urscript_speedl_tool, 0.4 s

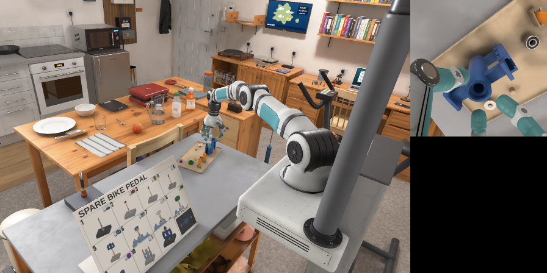R 89 762 1396, 0 100 0, -91 0 42, 42, tips 0 -29 146, 112 -36 129, 17 23 147, -17 23 147, -112 -37 130. Base. Camera 1721, 3 47 88, 100 -7 0

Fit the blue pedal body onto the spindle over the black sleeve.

speedl(in_tool([0.000, 0.000, 0.030, -0.01, -0.01, 0.00]), a=5)
rq_move(188)
set_thumb([0.000, 0.000, 0.000])
set_index([0.000, 0.000, 0.000])
set_middle([0.000, 0.000, 0.000])
set_ring([0.000, 0.000, 0.000])
set_little([0.000, 0.000, 0.000])
set_base([0.000, 0.000, 0.000])
